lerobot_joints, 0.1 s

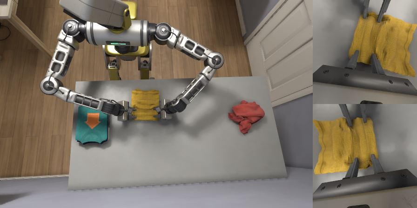R joints 79 23 -98 97 -88 46 -24, 406 68 824, -4 57 -82, 100 6 -1, 36. L joints 73 68 -92 108 -72 53 -58, 398 198 824, 3 -57 -82, -100 -5 0, 36. Torso joints 360. Base. Camera 634 163 1902, -26 4 -96, -1 100 4
{"right_j1.pos": 78.6, "right_j2.pos": 22.8, "right_j3.pos": -98.1, "right_j4.pos": 96.6, "right_j5.pos": -87.9, "right_j6.pos": 46.3, "right_j7.pos": -24.1, "right_grip.pos": 33, "left_j1.pos": 73.0, "left_j2.pos": 67.6, "left_j3.pos": -92.4, "left_j4.pos": 108.5, "left_j5.pos": -71.9, "left_j6.pos": 52.8, "left_j7.pos": -58.0, "left_grip.pos": 32, "t1.pos": 360.2, "forward.pos": 0.0, "left.pos": 0.0, "turn_left.pos": 0.0}

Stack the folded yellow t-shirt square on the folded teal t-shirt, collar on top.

{"right_j1.pos": 79.6, "right_j2.pos": 23.1, "right_j3.pos": -97.5, "right_j4.pos": 97.5, "right_j5.pos": -87.4, "right_j6.pos": 47.2, "right_j7.pos": -23.4, "right_grip.pos": 30, "left_j1.pos": 74.0, "left_j2.pos": 68.3, "left_j3.pos": -91.8, "left_j4.pos": 109.5, "left_j5.pos": -71.6, "left_j6.pos": 54.0, "left_j7.pos": -57.1, "left_grip.pos": 30, "t1.pos": 360.0, "forward.pos": 0.0, "left.pos": 0.0, "turn_left.pos": 0.0}
